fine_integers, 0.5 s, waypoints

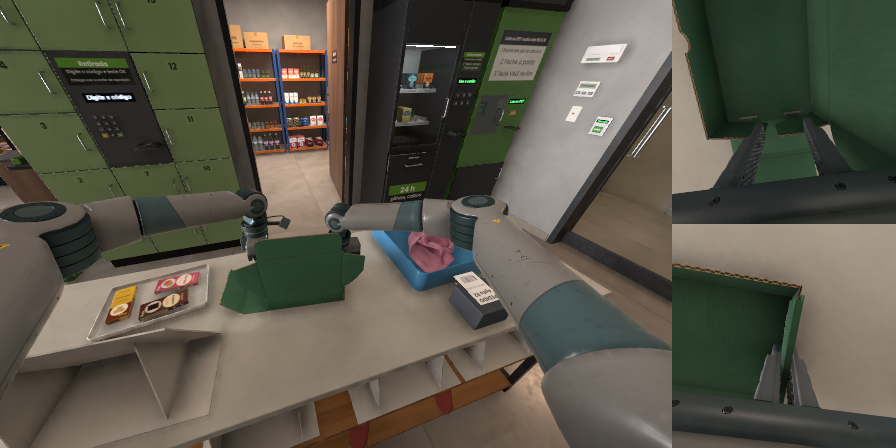R 680 -121 15, 0 0 -100, 1 -100 0, 9. L 665 118 81, -10 0 -99, -99 -5 10, 56. Base. Camera 138 -16 621, 82 -14 -56, -17 -99 0
68000,-12132,1499,-31407,-103,25,857,66468,11830,8115,22192,-21202,-1197,5594,0,0,0

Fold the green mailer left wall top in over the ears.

68106,-11976,1151,-31447,-242,117,473,72001,4714,12467,20351,-20705,1741,2805,7,-4,-2
